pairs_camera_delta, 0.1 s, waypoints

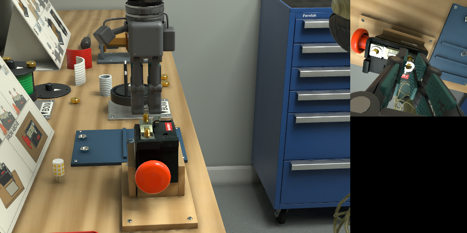R -51 -26 1018, -1 93 37, -8 -37 92, 15. Camera 525, 0 -93 -38

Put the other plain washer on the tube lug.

position x=+0 y=+11 z=+4 rotation rx=-0.1 ry=-0.4 rz=-0.1 grip=-15
